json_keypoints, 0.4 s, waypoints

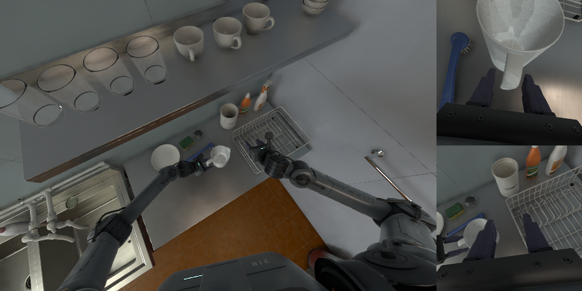R 443 -219 1201, 72 6 -70, 9 -100 0, 45. L 447 14 953, 24 -61 -76, -93 -38 1, 45. Base. Head -10 69. Camera 215 -10 1849, 36 -6 -93, -18 -98 0
{"right": {"points": [357.2, -226.3, 1284.6, 440.3, -186.2, 1201.1, 446.0, -251.4, 1201.1]}, "left": {"points": [417.3, 87.4, 1043.5, 416.5, 2.1, 953.1, 476.6, 26.7, 952.7]}, "base": [0.0, 0.0, 0.000], "head": [-0.177, 1.200]}

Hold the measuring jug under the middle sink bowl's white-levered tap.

{"right": {"points": [357.3, -226.4, 1284.6, 440.4, -186.2, 1201.2, 446.1, -251.4, 1201.2]}, "left": {"points": [424.6, 68.6, 1026.4, 424.2, -16.5, 935.8, 484.3, 8.3, 935.5]}, "base": [0.0, -0.2, 0.000]}
